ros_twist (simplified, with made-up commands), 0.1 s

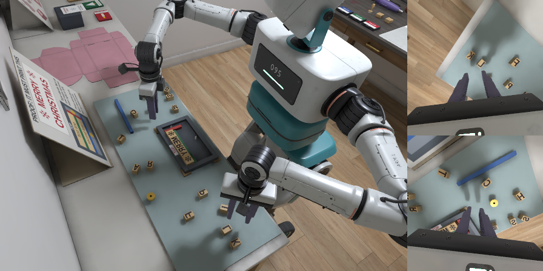R 457 -232 864, -1 0 -100, -57 -82 0, 24. L 393 257 874, 0 0 -100, 76 -65 0, 40. Base. Camera 692 503 1626, -35 -56 -75, -88 47 7

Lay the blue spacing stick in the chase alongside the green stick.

right_twist: {linear: {x: 0.206, y: -0.221, z: -0.005}, angular: {x: 0.03, y: 0.01, z: -2.03}}
right_gripper: {position: 0.024}
left_twist: {linear: {x: 0.000, y: 0.000, z: 0.000}, angular: {x: 0.00, y: 0.00, z: 0.00}}
left_gripper: {position: 0.041}
cmd_vel: {linear: {x: 0.000, y: 0.000}, angular: {z: 0.00}}
